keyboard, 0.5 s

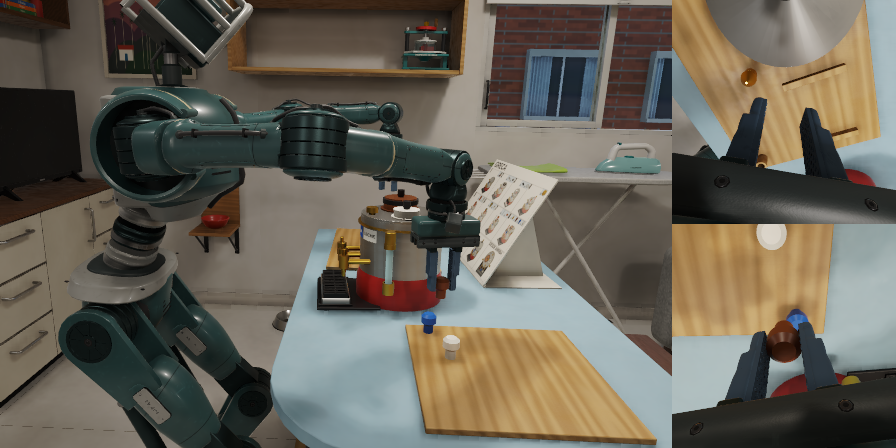R 196 313 848, 0 100 0, -99 1 -15, 26. L 156 236 1443, 0 100 0, 80 0 -60, 31. Base. Camera 428, 0 24 97, 100 -2 0

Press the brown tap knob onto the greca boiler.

R> a42 r99 w65 q2 x9
